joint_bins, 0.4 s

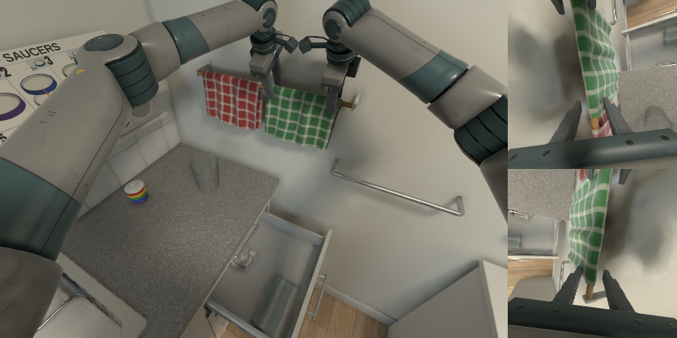R joints 92 15 -70 72 57 -101 -22, 817 -114 1361, 44 -16 -88, 83 -29 47, 48. L joints 101 14 -89 54 85 -72 -67, 882 74 1358, 45 -15 -88, -83 28 -48, 49. Torso joints 940. Base. Head 10 42. Camera 141 14 1671, 73 13 -67, 17 -99 0

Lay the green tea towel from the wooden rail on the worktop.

128 129 128 129 127 128 129 78 128 128 128 128 128 128 128 81 128 128 128 128 128 128
